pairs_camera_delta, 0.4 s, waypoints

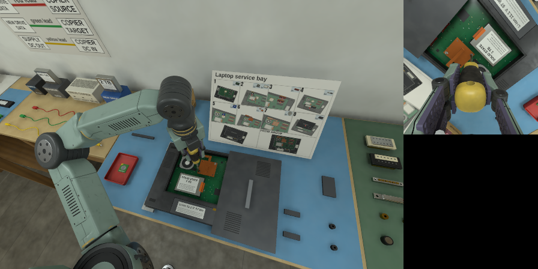R -26 59 576, 12 54 84, -87 46 -18, 31. Base. Camera 1562, -12 -54 -83

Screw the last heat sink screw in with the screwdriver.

position x=-2 y=+3 z=+2 rotation rx=+5.6 ry=+27.9 rz=+42.7 grip=-30 | base forward=+0 left=+0 turn_left=+0.0
